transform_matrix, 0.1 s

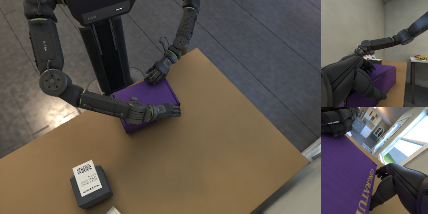R 522 79 57, 2 26 -97, 5 97 26, 79, tips 13 -7 104, 18 86 105, 3 85 105, -11 85 102, -23 85 87. L 330 77 94, -8 -82 -56, -78 40 -47, 61, tips 12 -2 105, 18 -76 106, 3 -76 105, -11 -77 103, -23 -78 91. Base. Camera 943 -167 1038, -42 21 -88, 44 90 1
right matrix: -0.999 0.050 0.016 0.522 0.052 0.965 0.256 0.079 -0.003 0.257 -0.966 0.057; gripper: 0.079; thumb: 0.013 -0.007 0.104; index: 0.018 0.086 0.105; middle: 0.003 0.085 0.105; ring: -0.011 0.085 0.102; little: -0.023 0.085 0.087
left matrix: -0.615 -0.784 -0.082 0.330 -0.403 0.403 -0.822 0.077 0.677 -0.472 -0.564 0.094; gripper: 0.061; thumb: 0.012 -0.002 0.105; index: 0.018 -0.076 0.106; middle: 0.003 -0.076 0.105; ring: -0.011 -0.077 0.103; little: -0.023 -0.078 0.091
base: 0.000 0.000 0.000

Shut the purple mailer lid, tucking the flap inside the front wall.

right matrix: -0.999 0.050 0.016 0.522 0.052 0.965 0.256 0.080 -0.003 0.257 -0.966 0.056; index: 0.018 0.085 0.105
left matrix: -0.610 -0.785 -0.106 0.325 -0.397 0.419 -0.817 0.075 0.686 -0.456 -0.567 0.086; gripper: 0.062; ring: -0.011 -0.075 0.103; little: -0.023 -0.079 0.091
